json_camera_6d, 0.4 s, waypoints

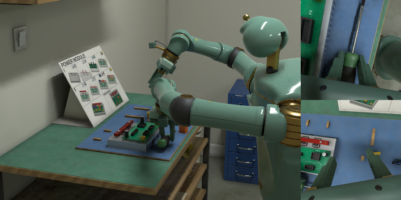R 6 -67 2045, -54 81 21, -4 -28 96, 60. L 65 138 1867, 9 84 53, 95 9 -30, 26. Camera 702, 1 -96 -29
{"right": {"position": [0.006, -0.067, 2.045], "rotation": [-0.839, -0.513, -0.180, -0.036, -0.278, 0.960], "gripper": 0.060}, "left": {"position": [0.065, 0.138, 1.867], "rotation": [0.303, -0.532, 0.790, 0.949, 0.092, -0.302], "gripper": 0.026}}

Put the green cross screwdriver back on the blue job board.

{"right": {"position": [0.006, -0.067, 2.045], "rotation": [-0.839, -0.513, -0.180, -0.036, -0.278, 0.960], "gripper": 0.060}, "left": {"position": [0.065, 0.149, 1.869], "rotation": [0.302, -0.529, 0.793, 0.949, 0.089, -0.302], "gripper": 0.015}}
